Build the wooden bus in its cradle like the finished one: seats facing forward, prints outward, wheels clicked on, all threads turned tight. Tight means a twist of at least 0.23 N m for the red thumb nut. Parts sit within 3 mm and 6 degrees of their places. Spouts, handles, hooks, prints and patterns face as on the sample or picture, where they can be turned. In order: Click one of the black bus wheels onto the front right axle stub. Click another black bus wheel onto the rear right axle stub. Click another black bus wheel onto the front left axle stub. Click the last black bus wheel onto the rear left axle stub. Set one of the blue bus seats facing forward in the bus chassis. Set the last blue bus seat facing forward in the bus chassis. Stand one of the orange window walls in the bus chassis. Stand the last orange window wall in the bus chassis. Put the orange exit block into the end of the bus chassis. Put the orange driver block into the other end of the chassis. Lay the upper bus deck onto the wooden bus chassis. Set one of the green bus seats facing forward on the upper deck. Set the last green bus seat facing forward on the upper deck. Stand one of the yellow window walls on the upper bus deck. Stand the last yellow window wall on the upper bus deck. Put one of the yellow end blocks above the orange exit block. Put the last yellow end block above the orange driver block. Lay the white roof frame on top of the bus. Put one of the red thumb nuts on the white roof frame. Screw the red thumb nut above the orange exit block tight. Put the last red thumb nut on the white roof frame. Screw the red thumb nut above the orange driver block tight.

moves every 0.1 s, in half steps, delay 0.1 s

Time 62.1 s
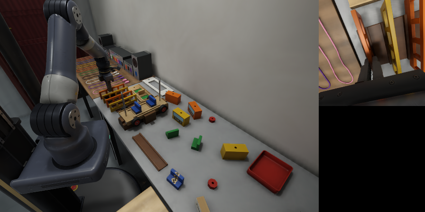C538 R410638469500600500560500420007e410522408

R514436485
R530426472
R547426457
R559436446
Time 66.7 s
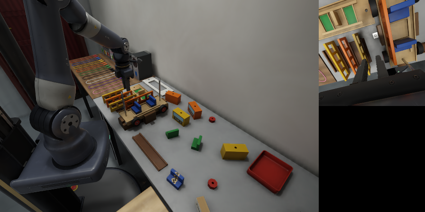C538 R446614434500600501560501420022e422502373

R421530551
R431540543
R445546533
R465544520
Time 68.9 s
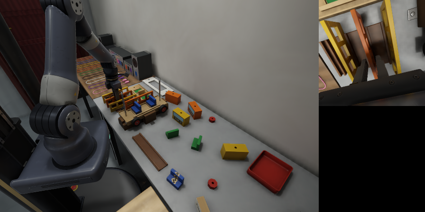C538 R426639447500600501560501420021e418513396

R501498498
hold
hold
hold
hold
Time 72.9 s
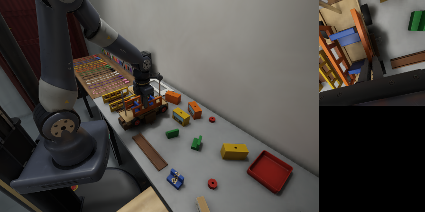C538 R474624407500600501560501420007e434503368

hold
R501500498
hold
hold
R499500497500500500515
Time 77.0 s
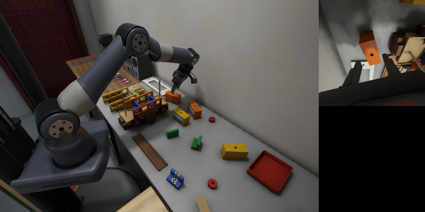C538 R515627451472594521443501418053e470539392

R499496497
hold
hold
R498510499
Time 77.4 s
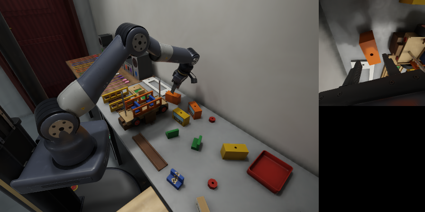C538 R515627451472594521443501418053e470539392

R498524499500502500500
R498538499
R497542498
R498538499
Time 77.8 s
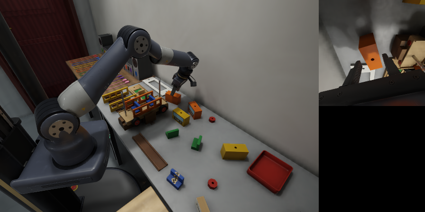C538 R515633451472594521443501418053e471541392

R498526499
R499514497
hold
hold
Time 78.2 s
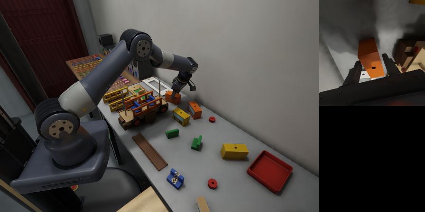C538 R515639451472594521443501418053e473544393

R498498499500500500477
hold
hold
hold
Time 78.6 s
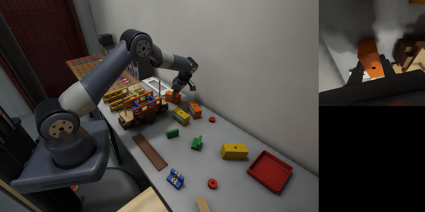C538 R515639452472594521443501418040e473544394

hold
hold
R498478496
R496454495500504500500
R489426491500510500500
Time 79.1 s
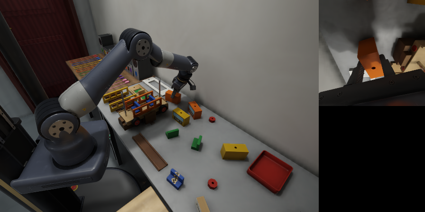C538 R515636451472594521442501418039e472544393

R482410484500516500500
R473398475500518500500
R467398469500520500500
R464398467500520500500
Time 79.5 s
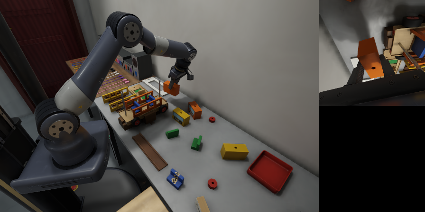C538 R510617448475594524433501426039e465530388

R462398466500520500500
R459400464500520500500
R459404461500518500500
R457412460499512502500
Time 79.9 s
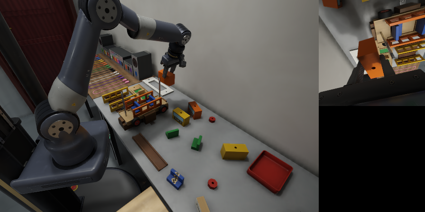C538 R502596440479594527422501437039e453514377

R459426461501506503500
R467460469
R473492475499500502500
R480508482
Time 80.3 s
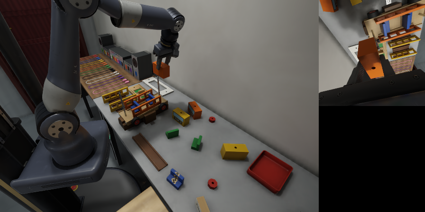C538 R496583434482593531419504441039e442506368

hold
hold
hold
R493508496
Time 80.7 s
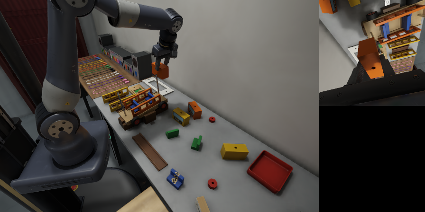C538 R494584433482594530419504441039e440505367

R495512497
R497514498
R497514498
R498516499
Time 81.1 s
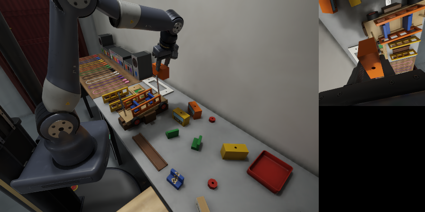C538 R495585434482594530419504441039e441505368

R498516499
R497514498
R497512498
R497514498
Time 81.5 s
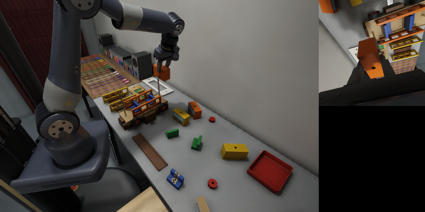C538 R496587435482594530419504441039e442506369

R498512499
R497510498
R497510498
R497510498
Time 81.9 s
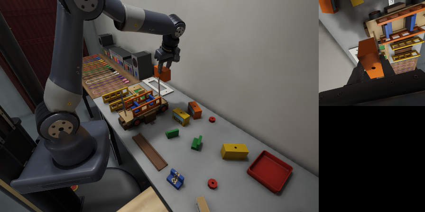C538 R497589435482594530419503441039e444507370

R497508498
R498506499
R502502501
R505498503
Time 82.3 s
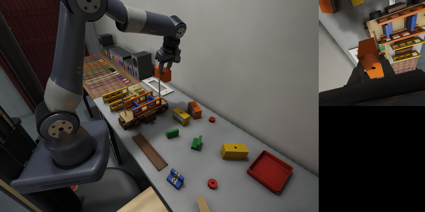C538 R498590436481594529419502441039e445508371

R508496505
R507498504
hold
hold
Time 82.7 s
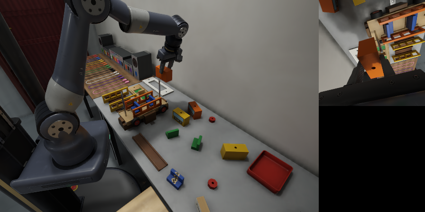C538 R499590437480594528420501440039e447509372

hold
R499484497
R498470496
R494462491
R485464486498500499500
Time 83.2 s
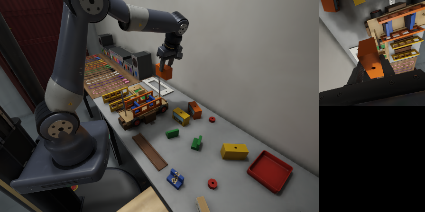C538 R499585436480594528420501440039e446508371

R477474480
R471488479498498499500
R476506482
R486514489
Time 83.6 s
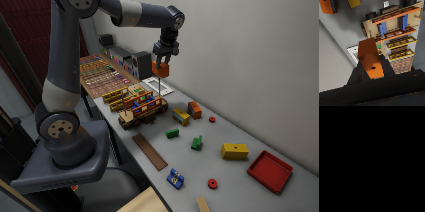C538 R494582433481594527420501440039e442506369

R494510494
hold
R499498497
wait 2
R499502497
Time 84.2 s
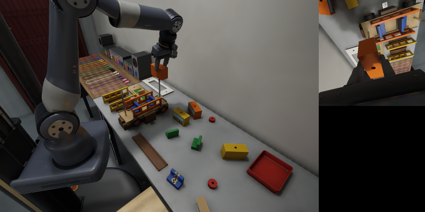C538 R493584432481594527420501440039e441505368

R499506497498500499500
R498508499
R498508499
R499508497
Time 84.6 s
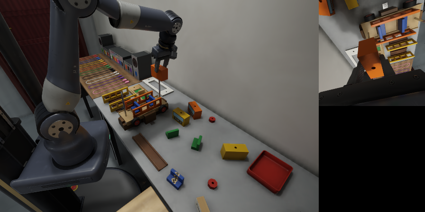C538 R493586432481595526420500440039e441505368

R499508497
R499510497
R499508497
R499508497
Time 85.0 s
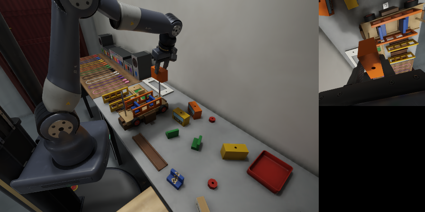C538 R493588433481595526420500440039e441506369

R499508497
R499508497
R499506497
R499504497
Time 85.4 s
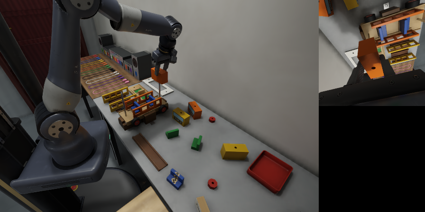C538 R493591432481595526420501440039e442506369

hold
hold
R498502496
R499500494
R501500496
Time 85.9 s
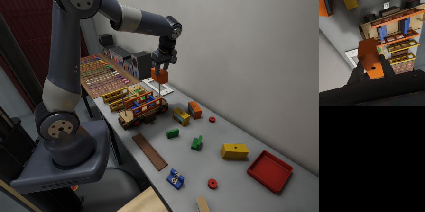C538 R493591432481595527420501440039e442506369

R502500497
R501500498
R500500500
R499500502
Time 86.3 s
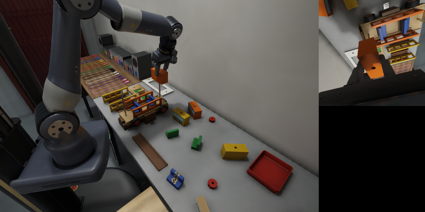C538 R494591432480594526420500440039e442506369

R497500501
R496502499
R495498497
R498496496
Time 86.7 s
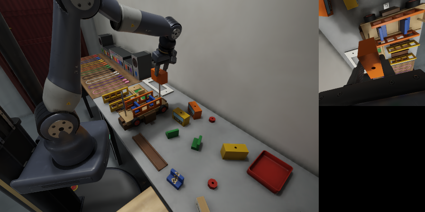C538 R493591433481595526420500440039e442506369

R502496497
hold
hold
hold
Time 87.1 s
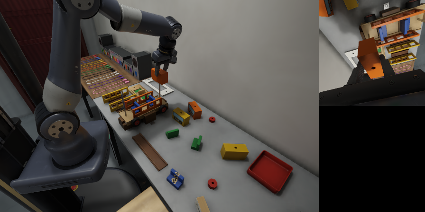C538 R494591432481595526420500440039e442506369

R499508497
R499520497
R499532497
R498538499
R500546500
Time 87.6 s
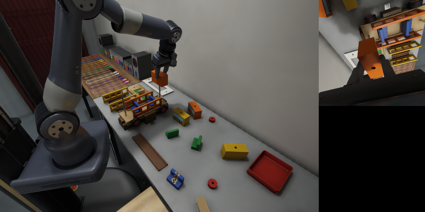C538 R494595432481595526420500440039e443507370

R501552498
R501548498
R500540500
R500534500
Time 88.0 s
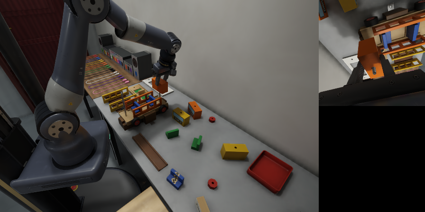C538 R494606433481595526420500440039e447510373

R499534497
R498540496
R498542496
R499540497
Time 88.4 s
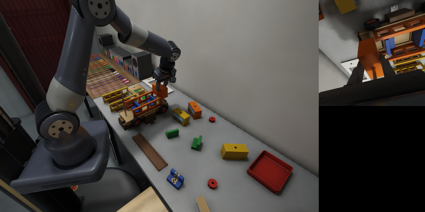C538 R494616433481595526420500440039e451513376

R499536497
R498528496
R498518496
R498508499
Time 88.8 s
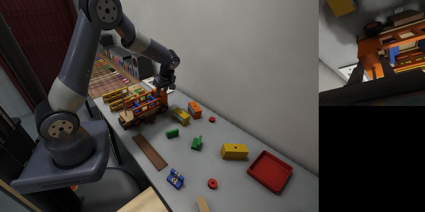C538 R494623433481595526420500440039e453515378

hold
hold
R499498497
R498492496
hold
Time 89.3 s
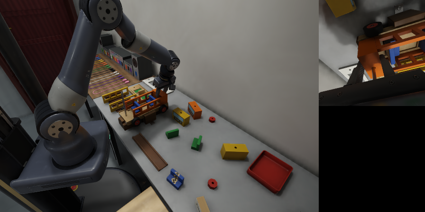C538 R494623433481595526420500440039e453515378

R498492499
hold
hold
R499500497
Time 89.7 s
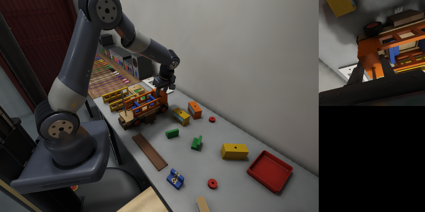C538 R494623433481595526420500440039e453515377

R499504497
R499508497
R499508497
hold
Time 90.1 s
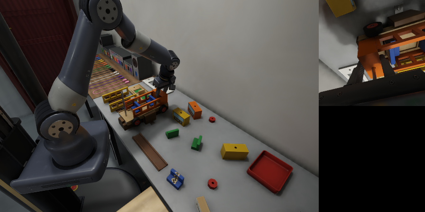C538 R494623433481595526420500440039e453515378

hold
R499498497
R499492497
hold
hold
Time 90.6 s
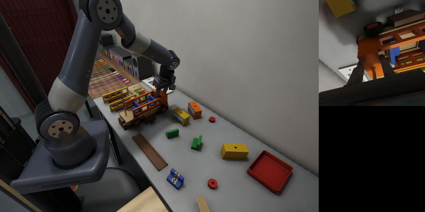C538 R494623433481595526420500440039e453515378

R498496499
hold
R498496499503500499500
R499498497506500502500
R499500497508500505500
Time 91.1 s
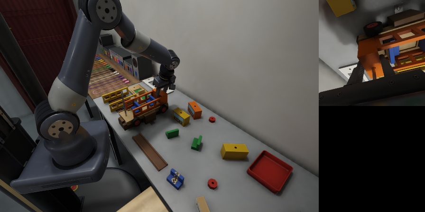C538 R494623433481594527420501440039e453515377

R499504497507500504500
R499508497
hold
hold
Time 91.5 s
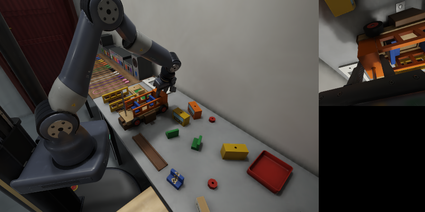C538 R494624433479593530420502440039e454515377

R498492499
R498484499
hold
hold
